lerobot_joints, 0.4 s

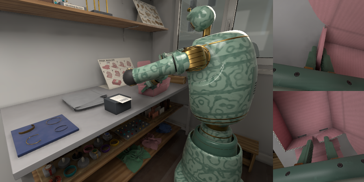R joints 110 33 -99 113 111 -97 21, 497 -109 69, 16 0 -99, 99 1 16, 29. L joints 86 32 -96 129 67 -124 142, 504 110 34, 70 8 -71, 7 -100 -5, 12. Torso joints 199. Base. Camera -100 876 338, 63 -71 -30, -75 -66 -2
{"right_j1.pos": 109.5, "right_j2.pos": 32.6, "right_j3.pos": -99.4, "right_j4.pos": 113.4, "right_j5.pos": 111.5, "right_j6.pos": -97.1, "right_j7.pos": 20.5, "right_grip.pos": 26, "left_j1.pos": 85.6, "left_j2.pos": 31.6, "left_j3.pos": -95.8, "left_j4.pos": 129.3, "left_j5.pos": 66.8, "left_j6.pos": -124.2, "left_j7.pos": 142.0, "left_grip.pos": 11, "t1.pos": 199.2, "forward.pos": 0.0, "left.pos": 0.0, "turn_left.pos": 0.0}

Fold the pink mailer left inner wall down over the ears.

{"right_j1.pos": 108.8, "right_j2.pos": 32.5, "right_j3.pos": -99.5, "right_j4.pos": 112.7, "right_j5.pos": 111.5, "right_j6.pos": -96.8, "right_j7.pos": 19.8, "right_grip.pos": 27, "left_j1.pos": 84.5, "left_j2.pos": 30.5, "left_j3.pos": -97.3, "left_j4.pos": 126.8, "left_j5.pos": 64.7, "left_j6.pos": -124.0, "left_j7.pos": 142.4, "left_grip.pos": 9, "t1.pos": 198.2, "forward.pos": 0.0, "left.pos": 0.0, "turn_left.pos": 0.0}
